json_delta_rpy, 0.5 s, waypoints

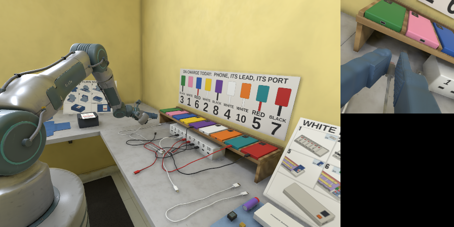R 433 696 91, 89 35 -30, 40 -91 11, 10. Base. Camera 303 -360 426, 21 94 -28, 98 -20 4

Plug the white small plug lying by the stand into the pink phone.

{"arm": {"position": {"x": 36.5, "y": 16.4, "z": 35.2}, "rotation": {"roll": 0.5, "pitch": -0.5, "yaw": -3.1}, "grip": 0.11}}
